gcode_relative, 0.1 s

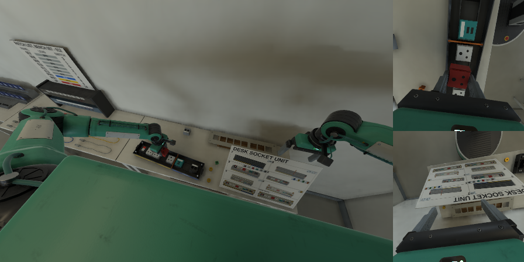R 448 -332 344, -1 0 -100, 0 100 0, 110. L 432 313 104, 0 -1 -100, -98 19 0, 47. Base. Head 14 55. Camera 124 18 856, 55 14 -82, 24 -97 0

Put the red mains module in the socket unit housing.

T1 G91 G1 X0.3 Y0.0 Z-0.2
T2 G91 G1 X-2.1 Y1.4 Z-6.3 A0.0 B-0.3 C1.0 S37.2
